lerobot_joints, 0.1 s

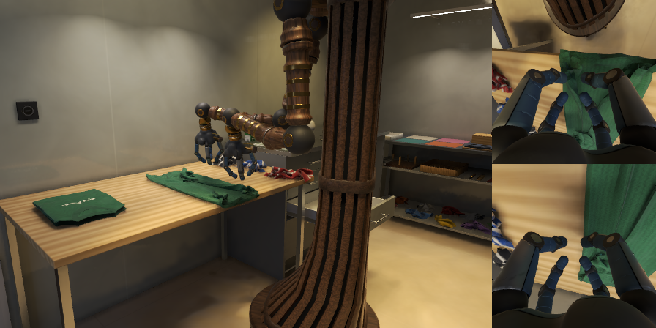R joints -9 12 0 90 -15 -103 -15, 622 -228 920, 0 -25 -97, 93 35 -9, 42, tips 0 -31 179, 31 0 179, 0 31 178, -31 0 179. L joints -37 -12 3 115 16 -97 -33, 362 -25 912, -7 -26 -96, -36 91 -21, 43, tips 0 31 179, 31 0 179, 0 -31 179, -31 0 179. Torso joints 605. Base. Camera -187 1462 1319, 33 -92 -22, -94 -34 0
{"right_j1.pos": -9.1, "right_j2.pos": 12.0, "right_j3.pos": 0.4, "right_j4.pos": 89.6, "right_j5.pos": -14.7, "right_j6.pos": -103.2, "right_j7.pos": -15.3, "right_grip.pos": 22, "right_thumb_x.pos": 0.0, "right_thumb_y.pos": -31.2, "right_thumb_z.pos": 178.9, "right_index_x.pos": 30.9, "right_index_y.pos": 0.2, "right_index_z.pos": 178.6, "right_middle_x.pos": -0.5, "right_middle_y.pos": 30.6, "right_middle_z.pos": 178.4, "right_ring_x.pos": -30.7, "right_ring_y.pos": 0.0, "right_ring_z.pos": 179.0, "left_j1.pos": -36.9, "left_j2.pos": -12.4, "left_j3.pos": 3.3, "left_j4.pos": 114.8, "left_j5.pos": 15.5, "left_j6.pos": -97.2, "left_j7.pos": -33.0, "left_grip.pos": 22, "left_thumb_x.pos": 0.0, "left_thumb_y.pos": 31.1, "left_thumb_z.pos": 179.3, "left_index_x.pos": 31.0, "left_index_y.pos": -0.1, "left_index_z.pos": 178.9, "left_middle_x.pos": 0.0, "left_middle_y.pos": -31.1, "left_middle_z.pos": 178.7, "left_ring_x.pos": -31.0, "left_ring_y.pos": -0.1, "left_ring_z.pos": 179.0, "t1.pos": 604.6, "forward.pos": 0.0, "left.pos": 0.0, "turn_left.pos": 0.0}

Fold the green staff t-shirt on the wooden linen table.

{"right_j1.pos": -8.5, "right_j2.pos": 6.5, "right_j3.pos": 1.0, "right_j4.pos": 97.8, "right_j5.pos": -13.0, "right_j6.pos": -104.8, "right_j7.pos": -16.5, "right_grip.pos": 22, "right_thumb_x.pos": 0.0, "right_thumb_y.pos": -31.3, "right_thumb_z.pos": 178.9, "right_index_x.pos": 31.2, "right_index_y.pos": 0.2, "right_index_z.pos": 178.6, "right_middle_x.pos": -0.5, "right_middle_y.pos": 31.0, "right_middle_z.pos": 178.4, "right_ring_x.pos": -31.6, "right_ring_y.pos": 0.0, "right_ring_z.pos": 179.0, "left_j1.pos": -37.4, "left_j2.pos": -12.5, "left_j3.pos": 3.3, "left_j4.pos": 116.6, "left_j5.pos": 12.5, "left_j6.pos": -98.4, "left_j7.pos": -32.8, "left_grip.pos": 22, "left_thumb_x.pos": 0.0, "left_thumb_y.pos": 30.4, "left_thumb_z.pos": 179.2, "left_index_x.pos": 31.3, "left_index_y.pos": -0.1, "left_index_z.pos": 178.9, "left_middle_x.pos": 0.0, "left_middle_y.pos": -31.4, "left_middle_z.pos": 178.7, "left_ring_x.pos": -31.3, "left_ring_y.pos": -0.1, "left_ring_z.pos": 178.9, "t1.pos": 604.6, "forward.pos": 0.1, "left.pos": 0.2, "turn_left.pos": 0.0}
